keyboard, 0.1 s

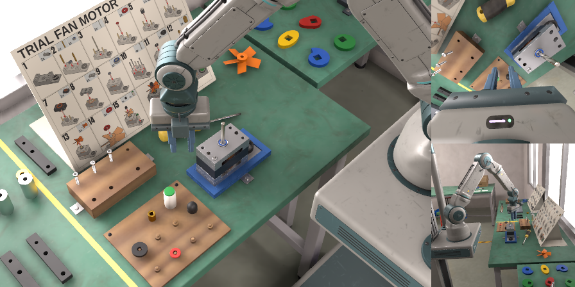R -64 990 777, 0 100 -1, 100 0 5, 24. Base. Camera 1117, 0 78 62, 100 0 0

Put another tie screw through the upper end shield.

> a12 f3 w2 q8
